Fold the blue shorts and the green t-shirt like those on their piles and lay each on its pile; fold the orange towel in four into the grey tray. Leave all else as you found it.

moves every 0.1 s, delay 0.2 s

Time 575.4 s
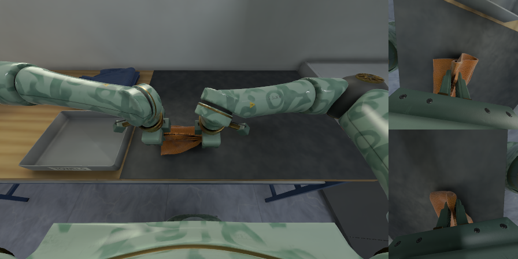C555 R512603313499597523501523403012e585546305 L471603314500597524500476597011e401533297 E500555

R500512496 L499513495499500500500
R501511496 L500512496
R501511496499500500500 L500511496499500500500
R500510496499500500510 L500510496499500500510
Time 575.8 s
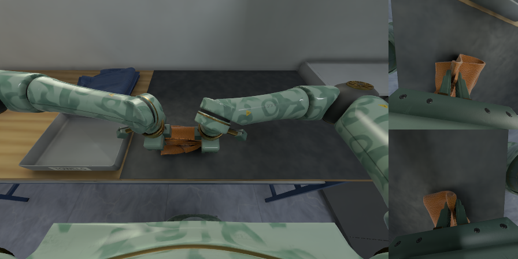C555 R512609311500598522501522402012e584550304 L471609313500597522500478597011e401537297 E500555

R500507495498501500500 L499506496498500500503
R500503494497500500516 L500502494497500500508
R500500494497500500500 L500500494497500500500
R500499494498500500513 L500500494497500500515
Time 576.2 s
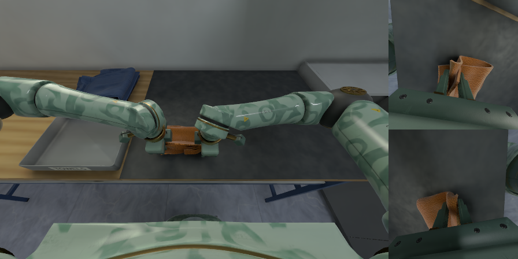C555 R512613309500598520500520402023e584553304 L471613311500598520500480598016e401539297 E500555

R500499493497500500500 L500500493497499500500
R500499493497500500514 L500499493497500500514
R500500494497500500500 L500499494497500500500
R500500494497500500514 L500499494497500500513
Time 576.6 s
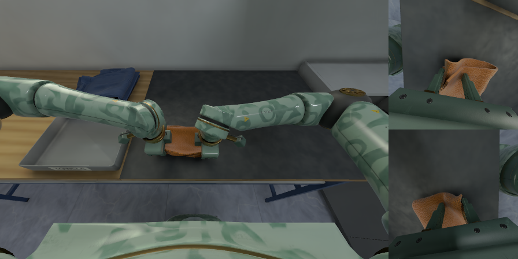C555 R512613306500599516500516401041e584554303 L471613308500599516499484599042e401539297 E500555

R500499493497500500500 L500499494498500500500
R500498494497500500500 L501498493498500500500
R500489496 L500490495497500500500
R501480498498500500500 L500480498497500500500
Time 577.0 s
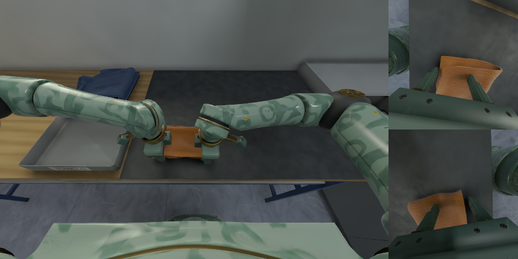C555 R512612304500599512500512401069e584554303 L471612306500599512500488599069e401539297 E500555

R500475499498500500500e500482504 L500474500498500500500
R500476503497500499497 L500476502497500500497
R499481519495500500500 L500482518495500500500
R498488537493500500500 L501488536493500500497
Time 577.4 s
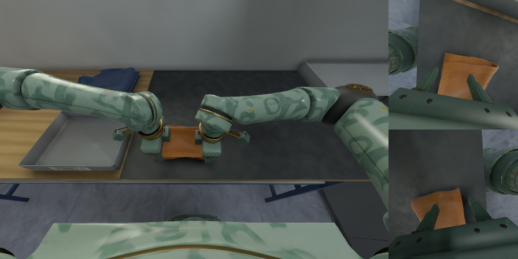C555 R512606303500600508500508400069e585550304 L471605305500600508499492600069e401534297 E500555

R498492546492500500500 L502492545492500500500
R498493547493500500500 L502492546493500500496
R497491546493500501500 L501492545493500500500
R497491543494500501493 L501492541493500500500
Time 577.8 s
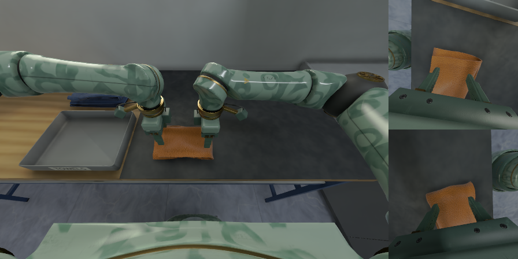C555 R511600316500600498500498400069e583545305 L472600317500600499499501600063e403530298 E500555

R499495528 L501495526
R500499510500500500500 L500498510
hold
hold
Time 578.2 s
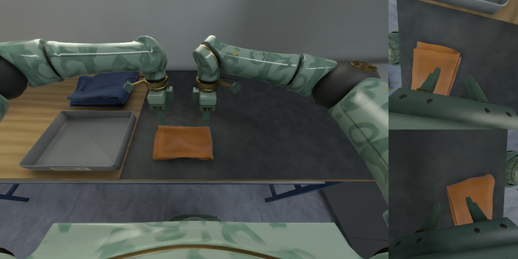C555 R511597333500599489500489401059e576541307 L472597334500599489499511599059e411531302 E500555

hold
hold
hold
hold
